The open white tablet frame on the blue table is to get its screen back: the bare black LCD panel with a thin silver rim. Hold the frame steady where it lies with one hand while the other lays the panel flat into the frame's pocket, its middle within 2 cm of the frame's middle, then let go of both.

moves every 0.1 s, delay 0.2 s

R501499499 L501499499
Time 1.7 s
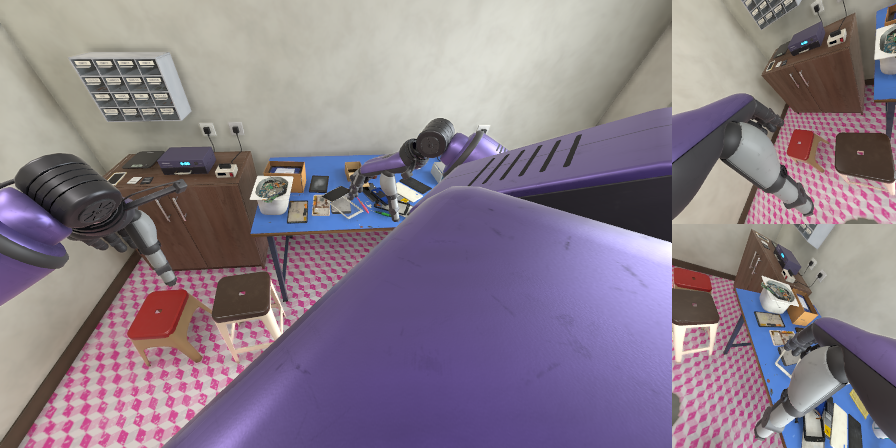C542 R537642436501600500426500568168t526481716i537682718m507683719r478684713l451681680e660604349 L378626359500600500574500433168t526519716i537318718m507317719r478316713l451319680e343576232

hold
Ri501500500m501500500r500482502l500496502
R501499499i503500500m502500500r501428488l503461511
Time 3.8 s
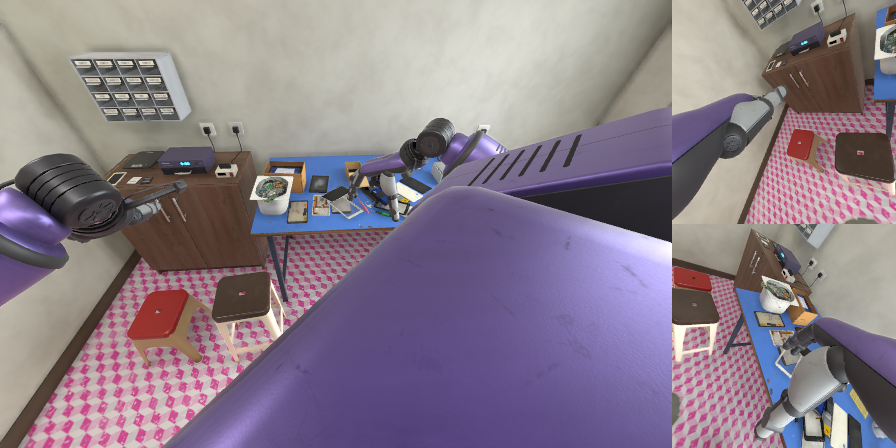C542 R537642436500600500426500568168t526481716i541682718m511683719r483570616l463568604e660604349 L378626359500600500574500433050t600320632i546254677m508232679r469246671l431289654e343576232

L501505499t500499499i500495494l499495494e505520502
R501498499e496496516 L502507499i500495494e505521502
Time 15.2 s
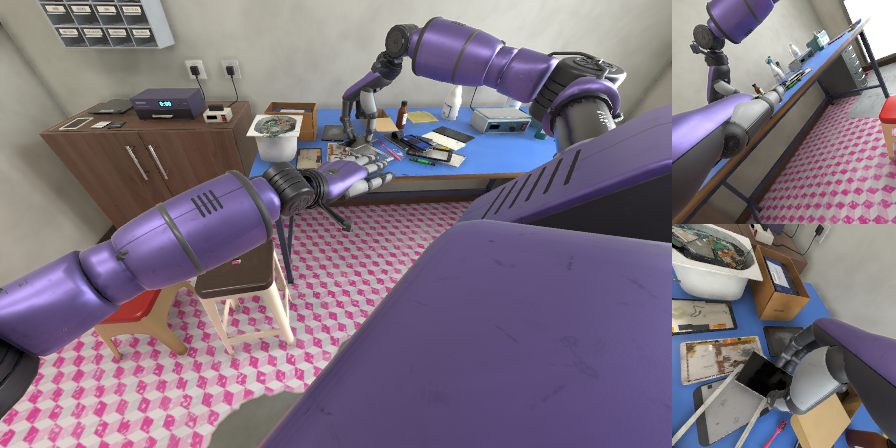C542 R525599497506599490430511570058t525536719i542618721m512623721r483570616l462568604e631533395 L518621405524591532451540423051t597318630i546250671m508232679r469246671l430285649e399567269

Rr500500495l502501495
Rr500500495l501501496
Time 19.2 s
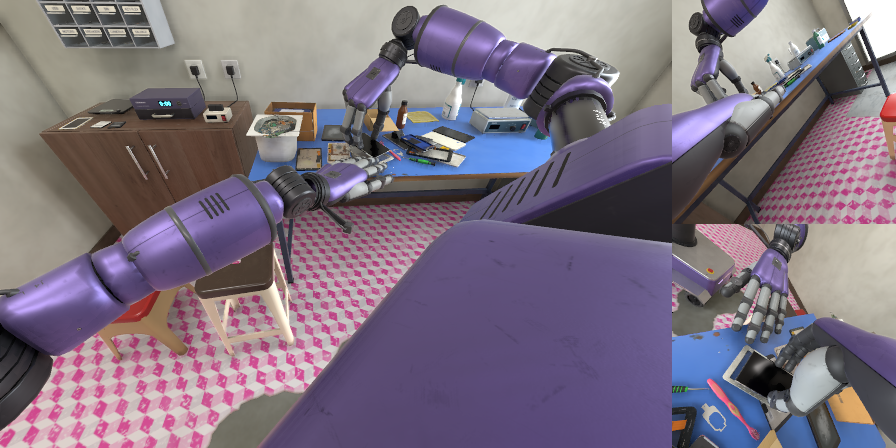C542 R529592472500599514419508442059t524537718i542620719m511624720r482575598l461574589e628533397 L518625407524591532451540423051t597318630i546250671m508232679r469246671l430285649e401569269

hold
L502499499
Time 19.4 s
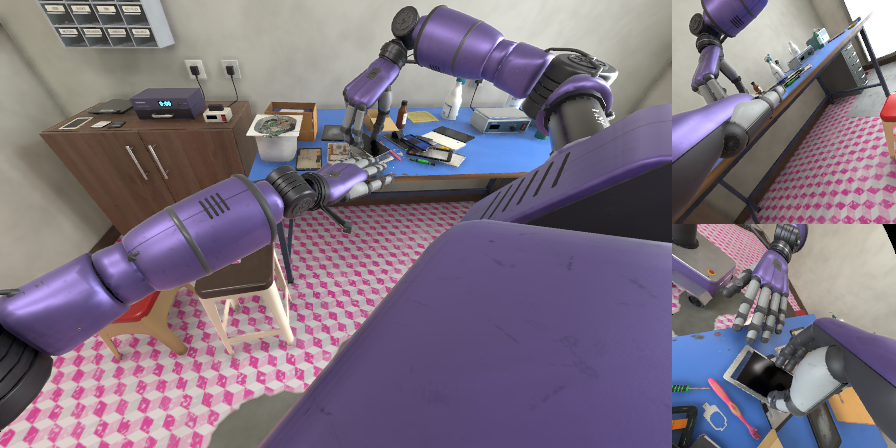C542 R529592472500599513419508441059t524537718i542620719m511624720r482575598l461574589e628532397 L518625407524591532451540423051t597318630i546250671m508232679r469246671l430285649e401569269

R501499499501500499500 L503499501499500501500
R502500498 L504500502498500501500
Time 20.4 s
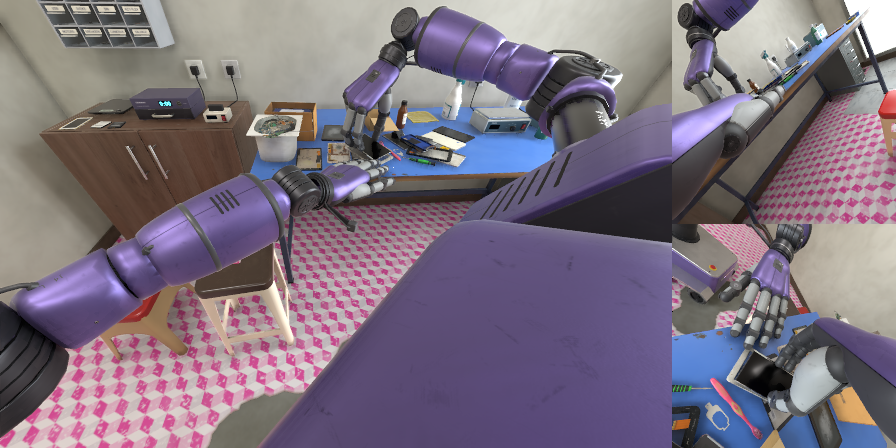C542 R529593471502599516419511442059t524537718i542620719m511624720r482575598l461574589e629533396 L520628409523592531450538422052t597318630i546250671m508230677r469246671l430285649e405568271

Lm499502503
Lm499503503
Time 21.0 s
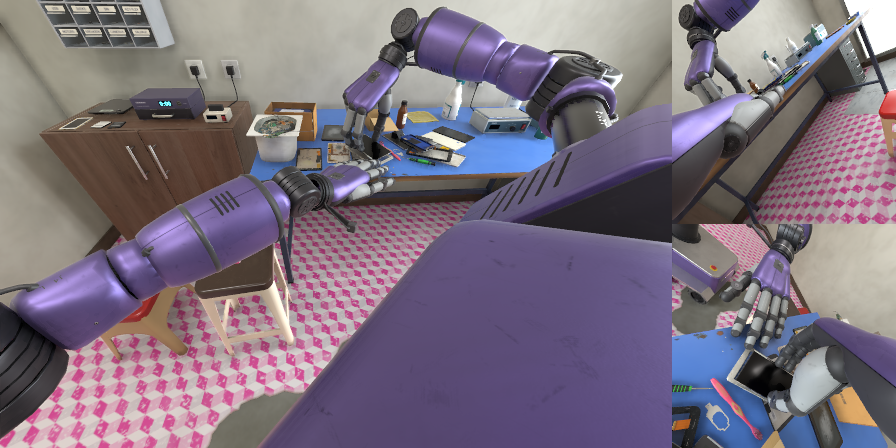C542 R529594471501599516420511441059t524537718i542620719m511624720r482575598l461574589e630533396 L520628409523592531450538422052t597318630i546250671m507231677r469246671l430285649e405569271

R501502497 Lm500503504
R501500496499500500500
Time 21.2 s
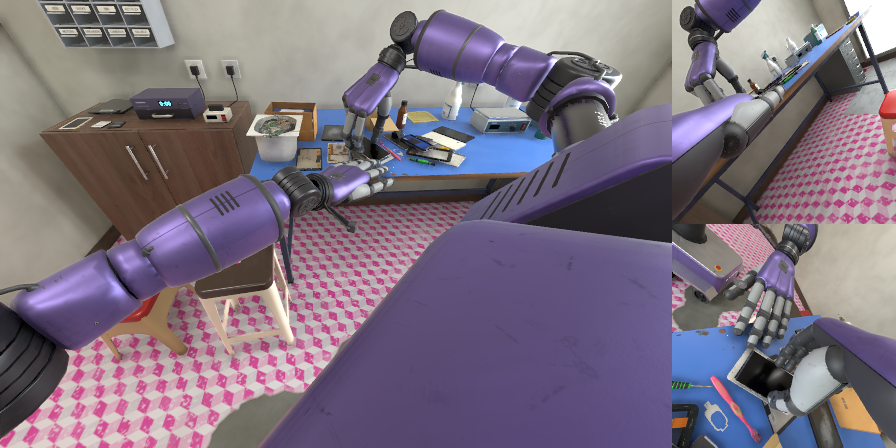C542 R529595470500599517422511438059t524537718i542620719m511624720r482575598l461574589e630534396 L520628409523592531450538422052t597318630i546250671m507231677r469246671l430285649e405569271

R501500496
R501500496499500501500 Lm500503504
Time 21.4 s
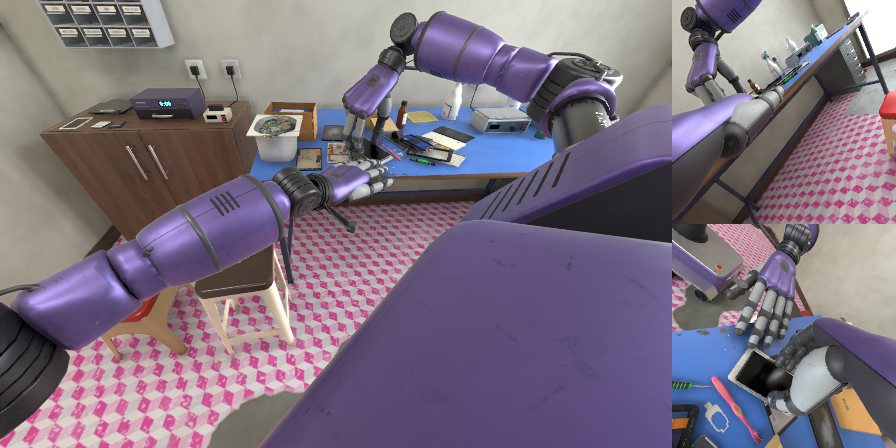C542 R529596469500599517422511438059t524537718i542620719m511624720r482575598l461574589e630534396 L520628409523592531450539422052t597318630i546250671m508231678r469246671l430285649e405569271

R501500497498500501500
R501500498497500502500
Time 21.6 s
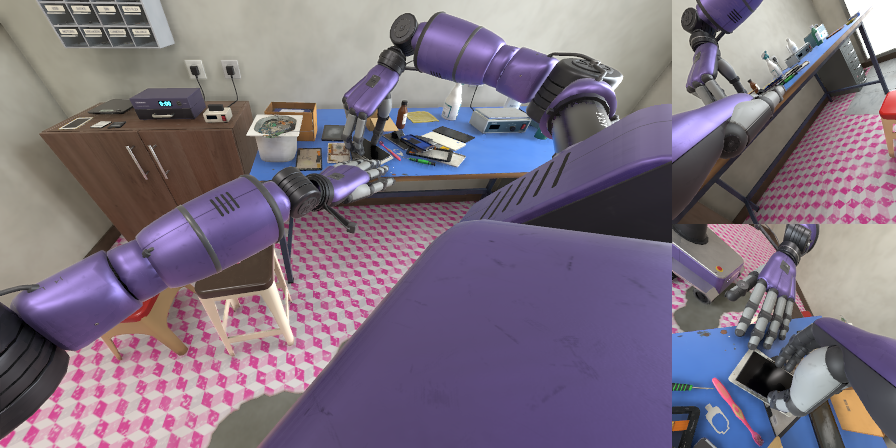C542 R529596469500599516422510438059t524537718i542620719m511624720r482575598l461574589e630534396 L520628409523592531450539422051t597318630i546250671m508231678r469246671l430285649e405569271

R501500499497500502500
R502501500497500502500
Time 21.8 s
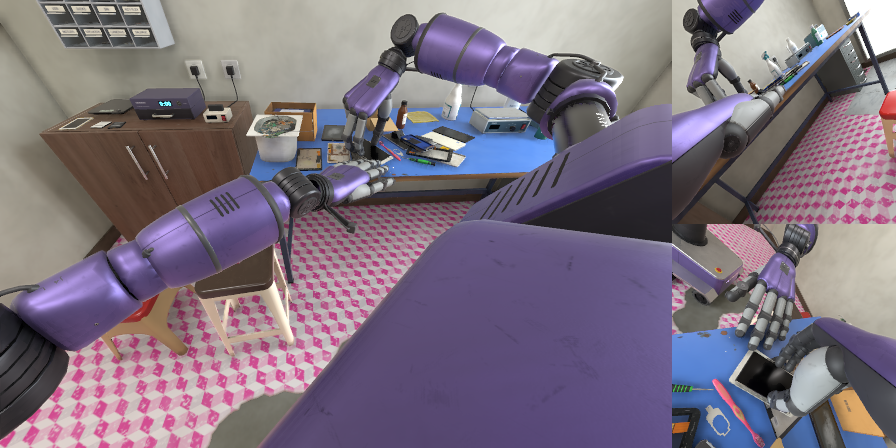C542 R529596469499599515422509438059t524537718i542619719m511624720r482575598l461574589e631534396 L520628409523592531450539423051t597318630i546250671m508231678r469246671l430285649e405569271

R501501501496500501500
R501501501497500499500
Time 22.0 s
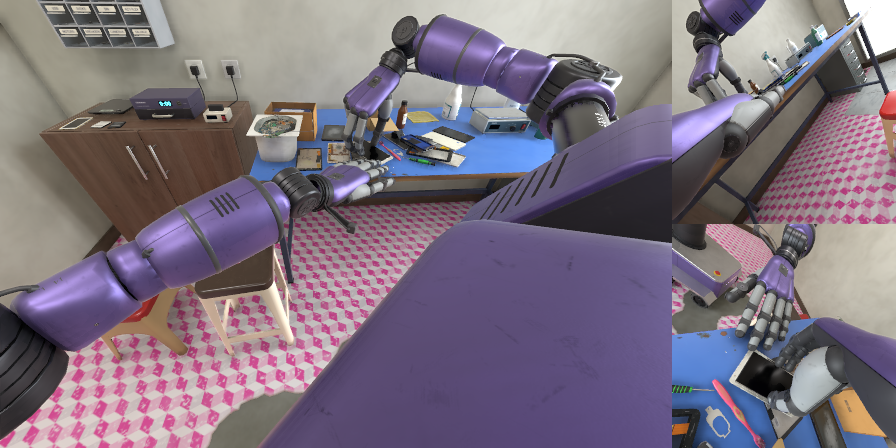C542 R529597469497599513422506438059t524537718i542619719m511624720r482575598l461574589e630534396 L520628409523592532450539423051t597318630i546250671m508231679r469246671l430285649e405569271

R500500500497500498500 Lm499503502
R499500500498500497500
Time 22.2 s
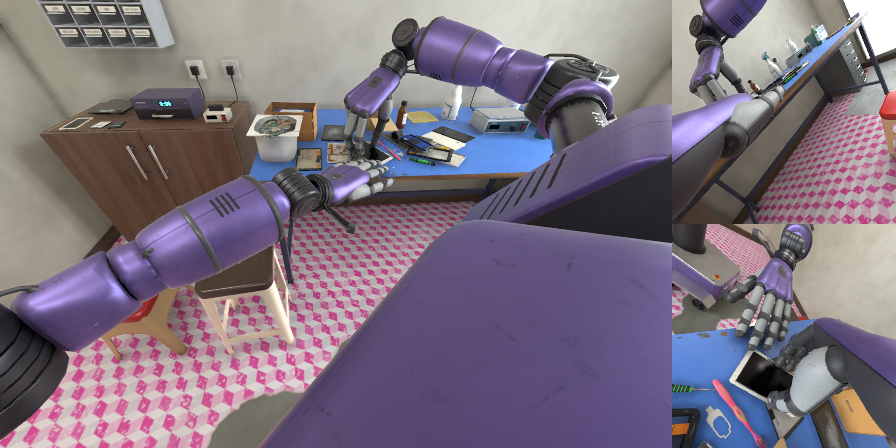C542 R529597469496599510422503437059t524537718i542619719m511624720r482575598l461574589e629534396 L520628409523592532450539423051t597318630i546250671m508231679r469246671l430285649e405569271

hold
hold
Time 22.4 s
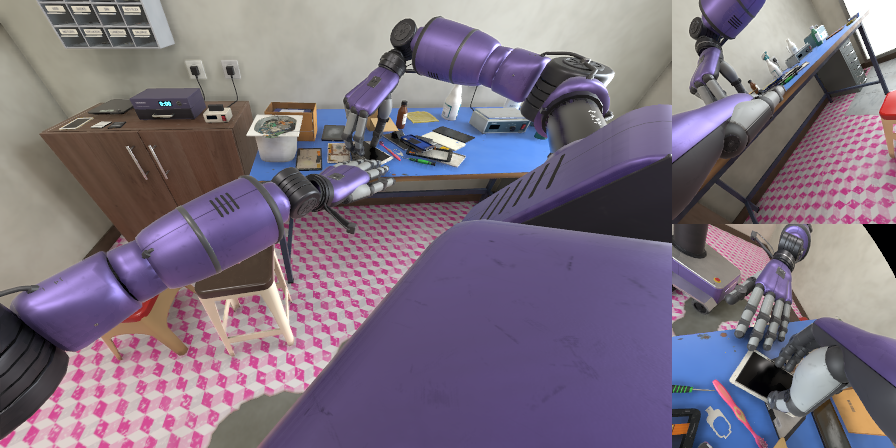C542 R529597469498600508422503437059t524537718i542619719m511624720r482575598l461574589e627534397 L520628409523592532450539423051t597318630i546250671m508232679r469246671l430285649e405569271

R501500499500500500500 Lm498504505
Lm498505506
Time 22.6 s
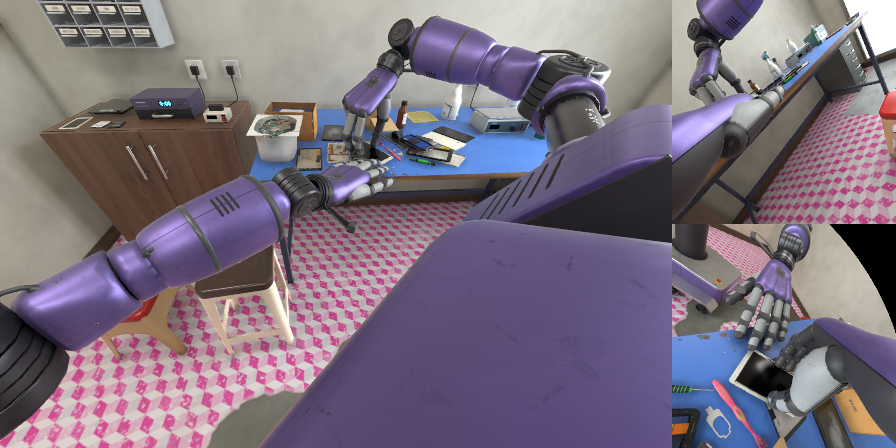C542 R529597469500600507422504437059t524537718i542619719m511624720r482575598l461574589e626533398 L520628409523592531450539423051t597318630i546250671m508231677r469246671l430285649e405569271

hold
Lm499504505
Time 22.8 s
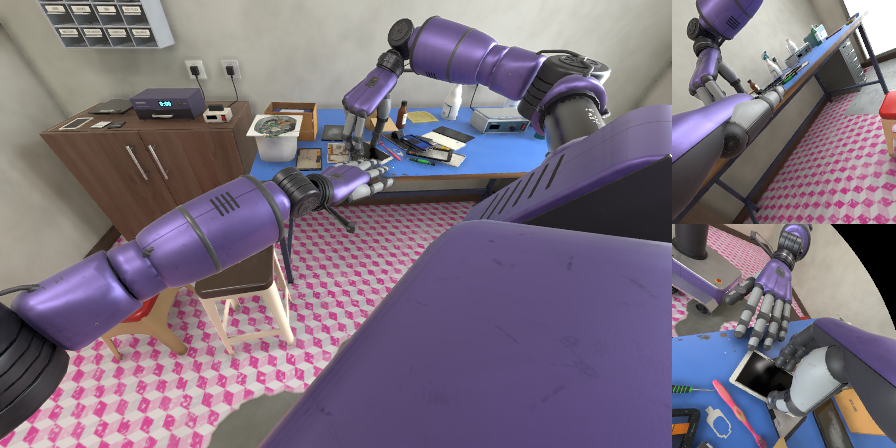C542 R529598469500600507422504437059t524537718i542619719m511624720r482575598l461574589e625533398 L520628409523592531450539423051t597318630i546250671m508231677r469246671l430285649e405569271

Rt503513498i499496499m500494498l501499501 Lm499503504
Rt503507499i499501500m500498499r500500505l502497504
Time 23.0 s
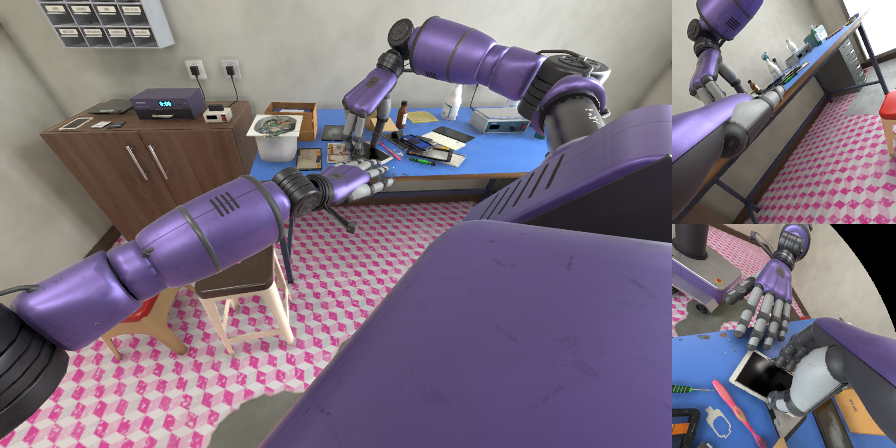C542 R529598469500600507422504437059t524537718i542619719m511624720r482575598l461574589e625533398 L520628409523592532450539423051t597318630i546250671m507232678r469246671l430285649e405569271

Rt502501500i500506500m500502500r501494510l501498508
Rt502499500i500508500m500503500r500497509l501497509
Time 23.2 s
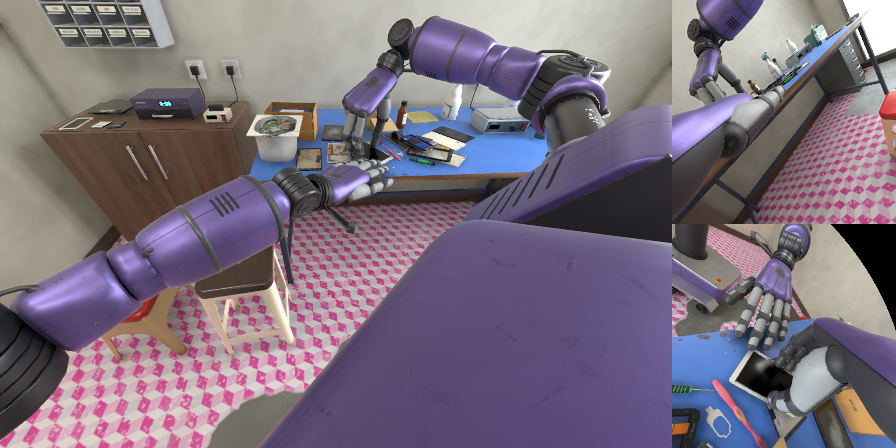C542 R529597469500600507422504437059t524537718i542620719m511625720r482575599l461573589e625533398 L520628409523592532450539423051t597318630i546250671m507232678r469246671l430285649e405569271

Ri501508500m500503500
Rt502498500i500505500r500500504l500499503
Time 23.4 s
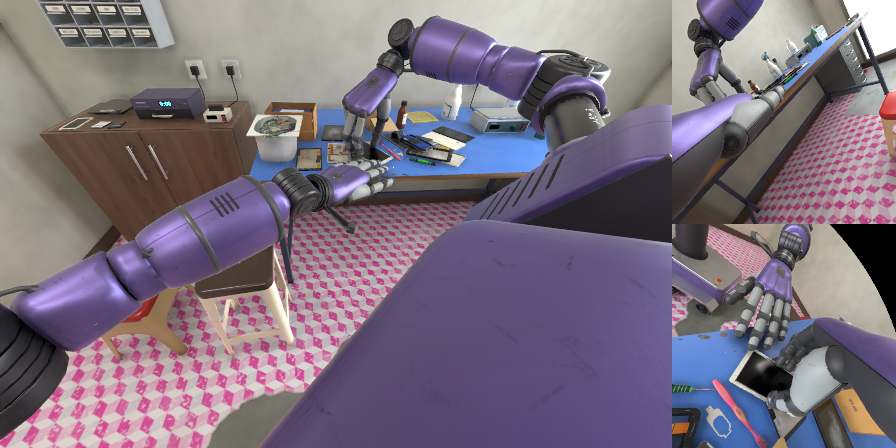C542 R529597469500600507422504437061t524537718i541623719m511625720r483571606l462571595e625533398 L520628409523592532450539423051t597318630i546250671m507232679r469246671l430285649e405569271

Rt502499500i500501500r500500504l500500503
Rt502499500
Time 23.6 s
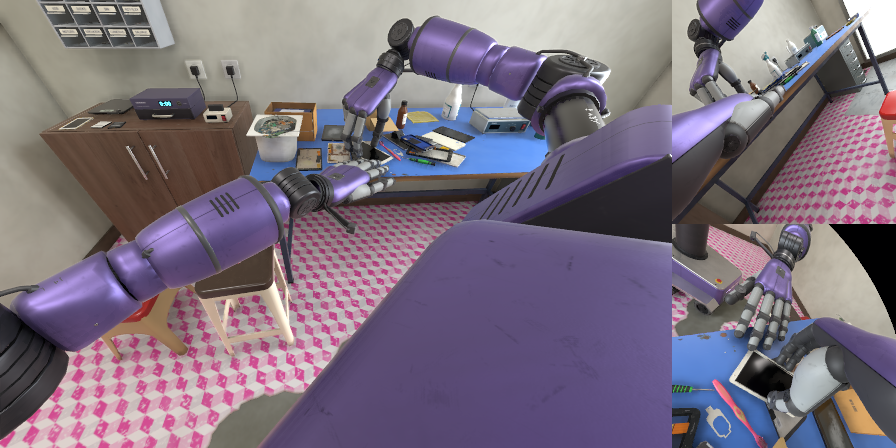C542 R529597469500600507422504437065t525536718i542628719m511627720r483571609l462570599e625533398 L520628409523592532450539423051t597318630i546250671m507232679r469246671l430285649e405569271

R501498499t502496500i500502500m500504500r500500504l501500503
R501496499m500503500r500500503l501500502
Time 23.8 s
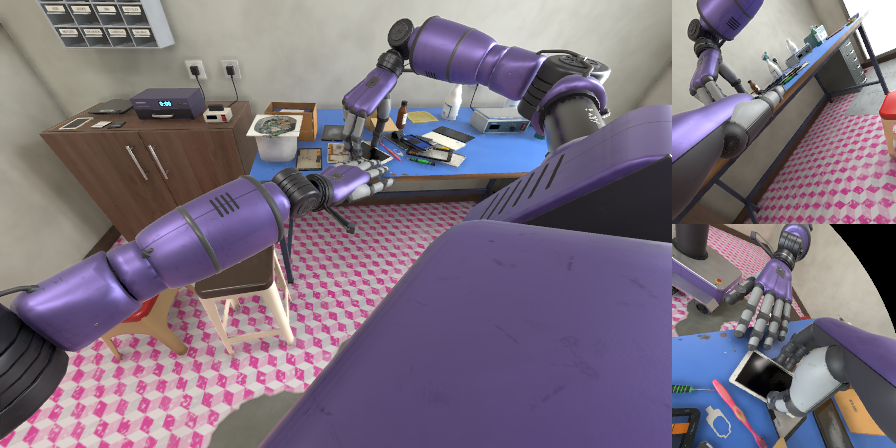C542 R529597469500600507422504437067t526536718i542629719m511628720r483571611l462570600e625533398 L520628409523592532450539423051t597318630i546250671m507232679r469246671l430285649e405569271

R501493499t502496500r500499503l501499502 Lm500503503
R501491499t500499500l501499502
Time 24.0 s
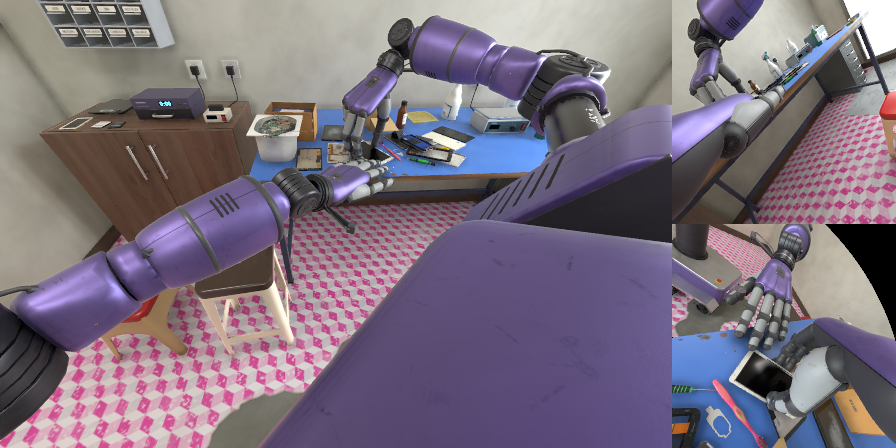C542 R529597469500600507422504437070t527534718i542629719m511630720r483571614l462570602e625533398 L520628409523592532450539423051t597318630i546250671m507232679r469246671l430285649e405569271

R501486500t499501500
R501481500
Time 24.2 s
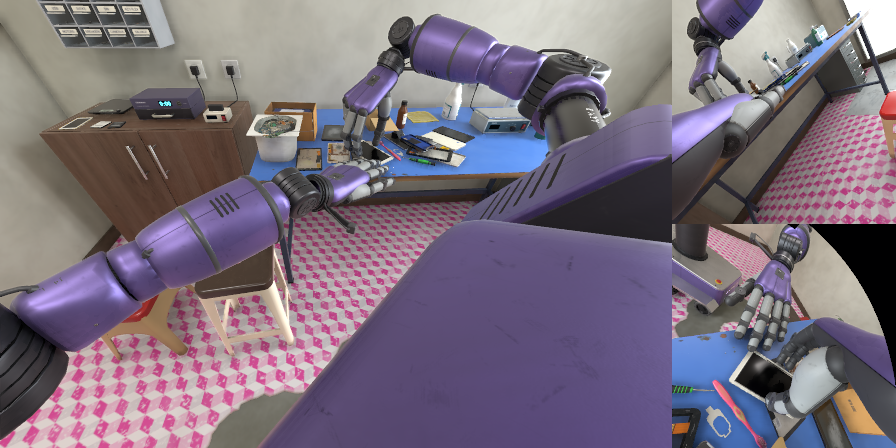C542 R529596469499600507422504437073t528532718i542631719m511631720r483570615l463569603e625532398 L520628409523592532450539423051t597318630i546250671m507232679r469246671l430285649e405569271

R501477501 L500500498
R502476501 L500499498m500502503
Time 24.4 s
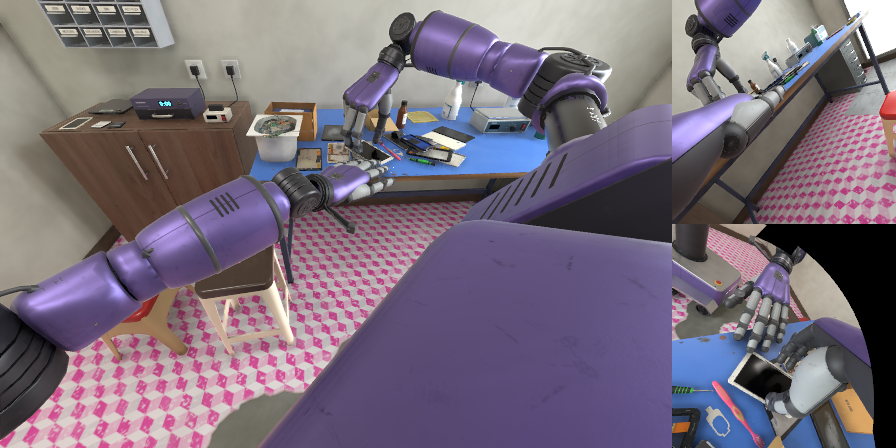C542 R529593469499600507422504437072t527532718i542631719m511631720r483570616l463568604e625532398 L520628409523592532450539423051t597318630i546250671m507232679r469246671l430285649e405569271

R504477503e482492507 L501498499
R505478504e481495508 L501497499
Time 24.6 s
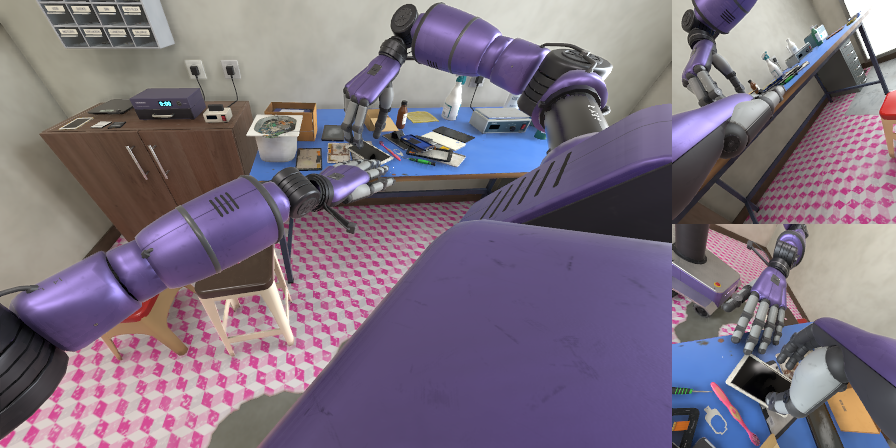C542 R529588470499600507422504437072t527533718i542631719m511631720r483570616l463568604e625530398 L520628409523592531450539423051t597318630i546250671m507232679r469246671l430285649e405569271

R506479504e481492507 L501495499
R506479505 L501494499m500501501e502495502
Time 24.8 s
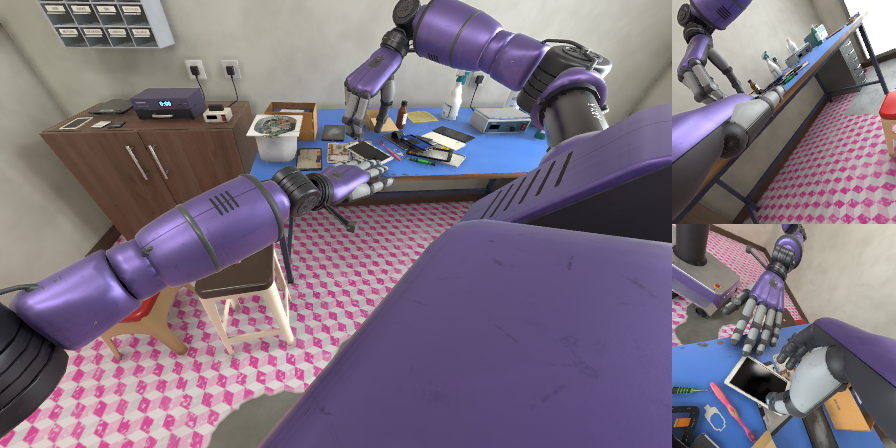C542 R530583471499600507422503437072t527533718i542631719m511631720r483570616l463568604e623529399 L520628409523592531450539422051t597318630i546250671m508232680r469246671l430285649e405569271

R506481505 L500491498
R505485504 L500485498m500500499
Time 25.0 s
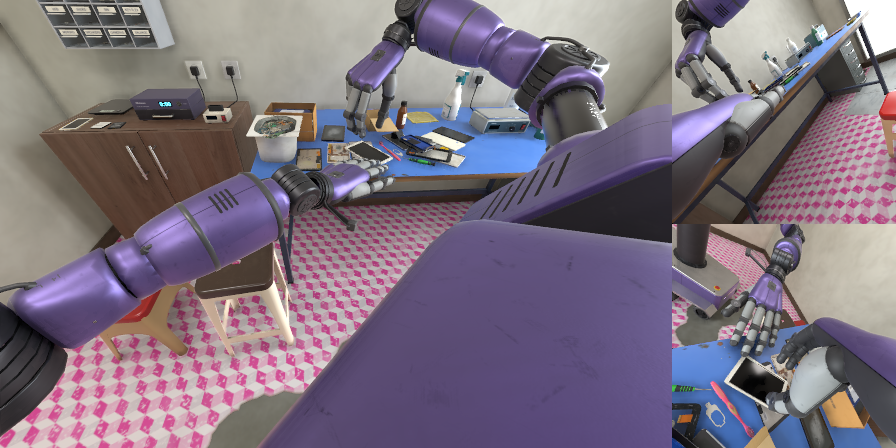C542 R531579472499600507422503437072t527533718i542631719m511631720r483570616l463568604e622528399 L520627409523592531450538422050t597318630i546250671m508233681r469246671l430285649e405568271

R503492502 L499481495
R502498501 L497474492m500498498
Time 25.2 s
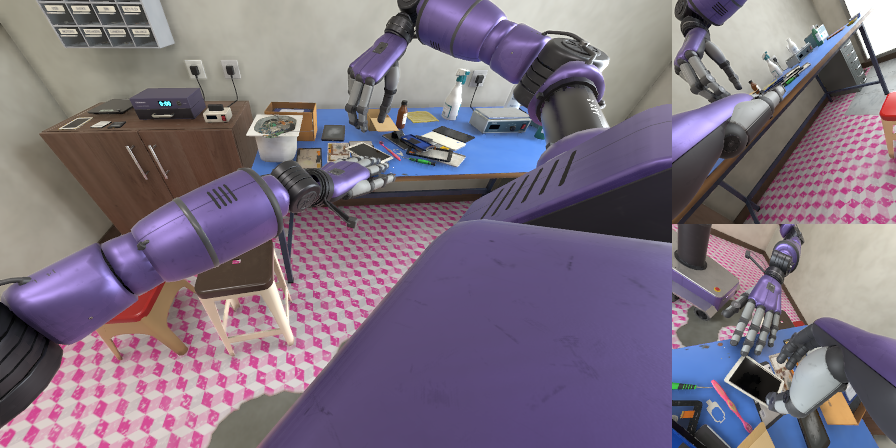C542 R532575473498600506422503437072t527533718i542631719m511631720r483570616l463568604e621526399 L519624409523592531450538422050t597318630i546250671m508234681r469246671l430285649e405566271

L493470486499500500500m500498498
L490470481e480486493
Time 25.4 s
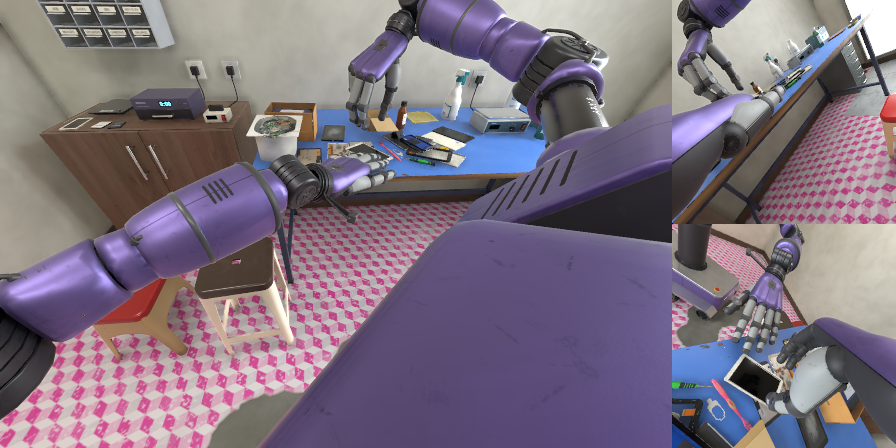C542 R533574474499600507422503437072t527533718i542631719m511631720r483570616l463568604e620526399 L519620408523593531450538422050t597318630i546250671m508233680r469246671l430285649e404564271

L489478481e480489492
L491486484e484494493
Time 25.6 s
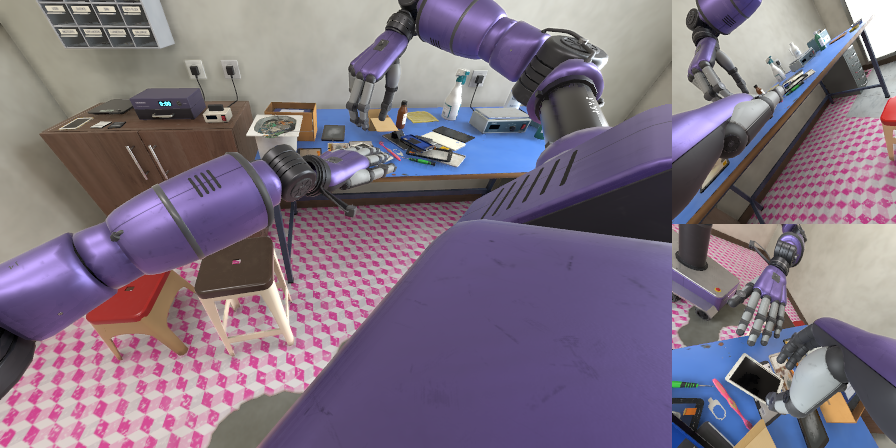C542 R533574474499600506422503437072t527533718i542631719m511631720r483570616l463568604e620526400 L517613405523592531451538422051t597318630i546250671m508232679r469246671l430285649e401561270

L496493489
hold
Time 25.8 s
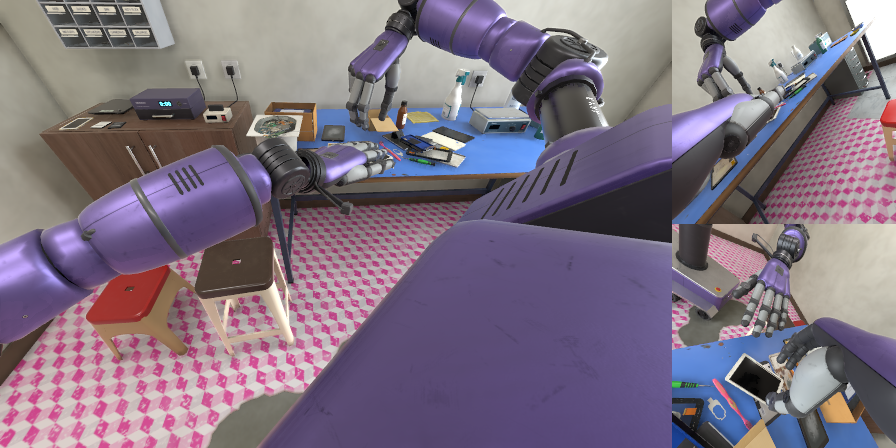C542 R533574474499600507422504437072t527533718i542631719m511631720r483570616l463568604e620525400 L515609402523592531451539422051t597318630i546250671m508232678r469246671l430285649e396558268

L501500498
hold
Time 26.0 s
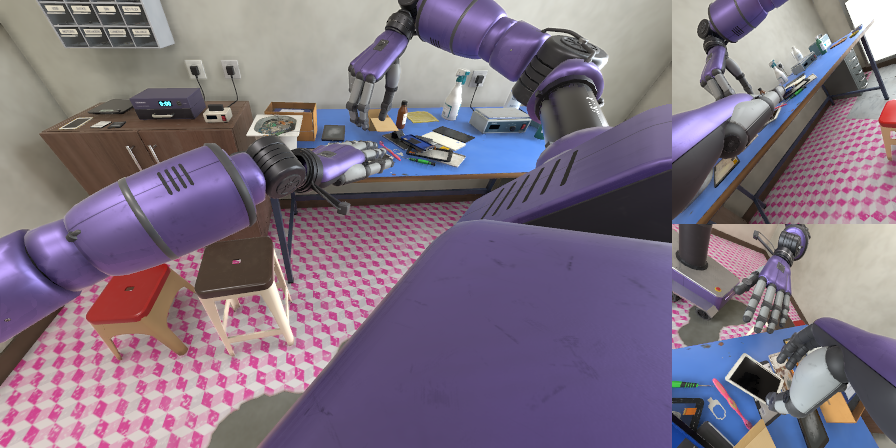C542 R533574474500600507422504437072t527533718i542631719m511631720r483570616l463568604e620525399 L514608400523592531451538422051t597318630i546250671m508232678r469246671l430285649e393557267

hold
hold
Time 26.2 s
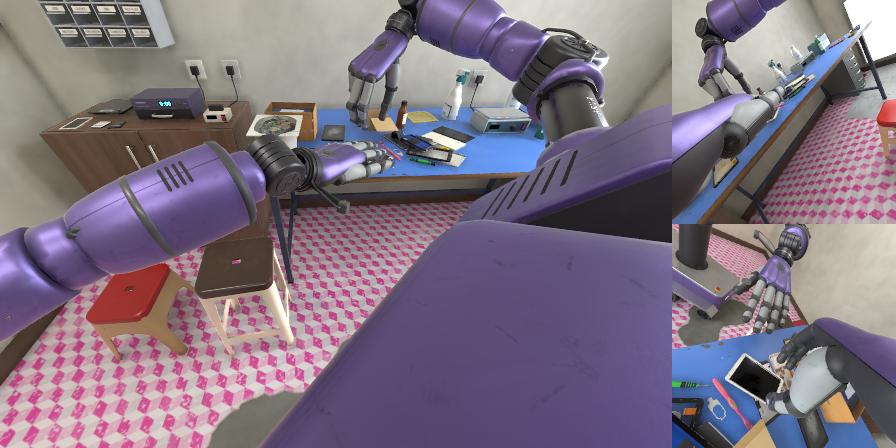C542 R533574474499600507422504437072t527533718i542631719m511631720r483570616l463568604e620525399 L514608400523593530450537422051t597318630i546250671m508232678r469246671l430285649e394557267

L500499499
hold
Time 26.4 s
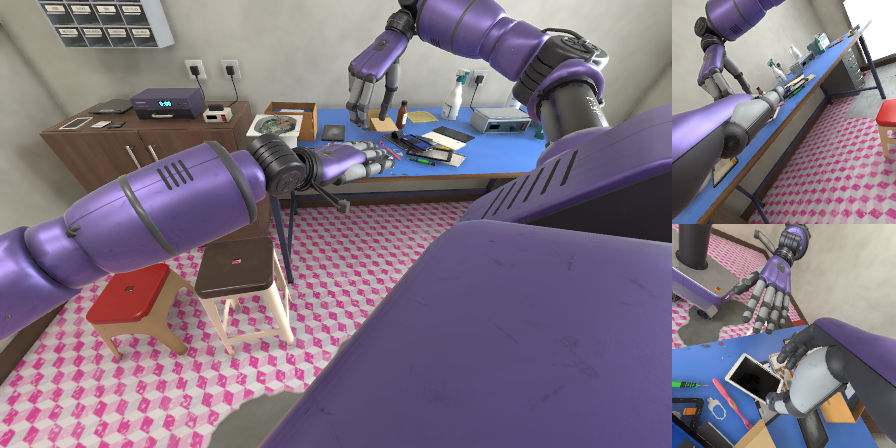C542 R533574474499600507422504437072t527533718i542631719m511631720r483570616l463568604e620525399 L514608400523593530450537422051t597318630i546250671m508232678r469246671l430285649e394556267

hold
L500499499
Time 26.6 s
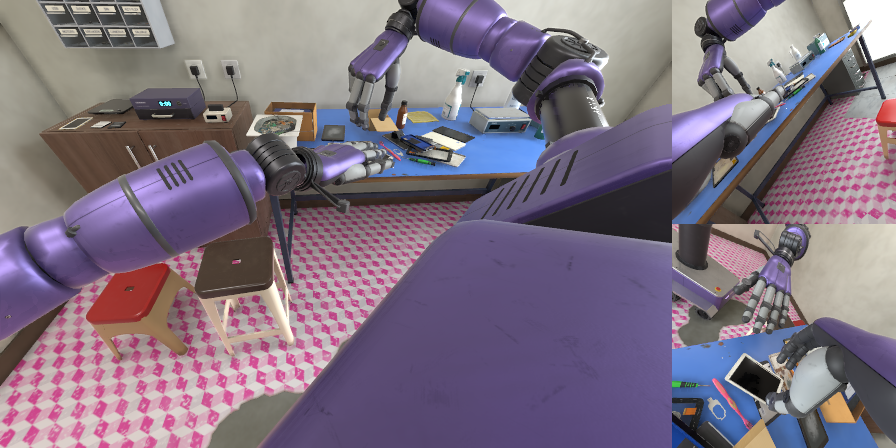C542 R533574474499600507422504437072t527533718i542631719m511631720r483570616l463568604e620525399 L514608400523593530450537422051t597318630i546250671m508232678r469246671l430285649e394556267

hold
hold
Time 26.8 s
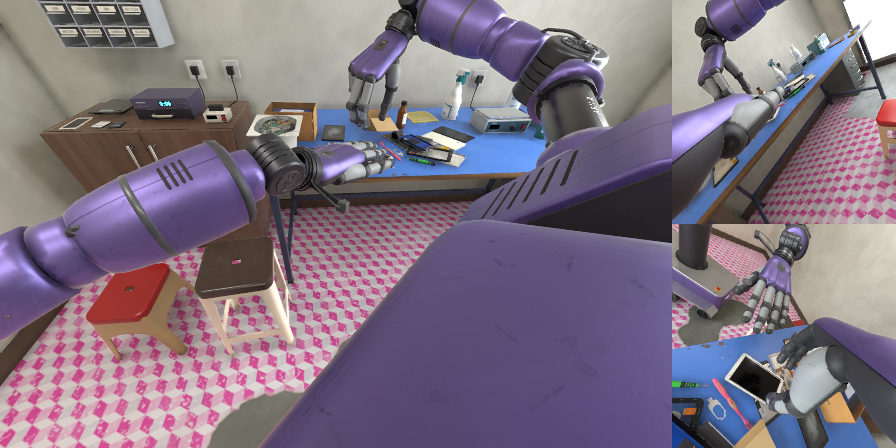C542 R533574474499600507422504437072t527533718i542631719m511631720r483570616l463568604e620525399 L514608400523593530450537422051t597318630i546250671m508232678r469246671l430285649e394556267

hold
hold
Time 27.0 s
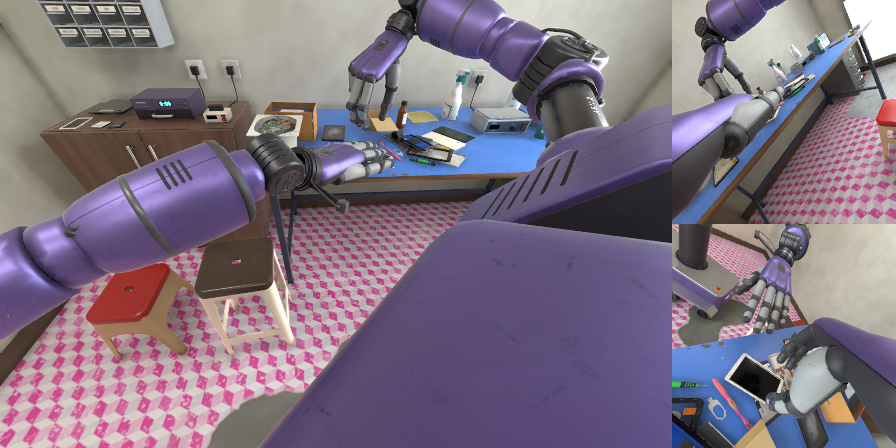C542 R533574474499600507422504437072t527533718i542631719m511631720r483570616l463568604e620525399 L514608400523593530450537422051t597318630i546250671m508232678r469246671l430285649e394556267

hold
hold
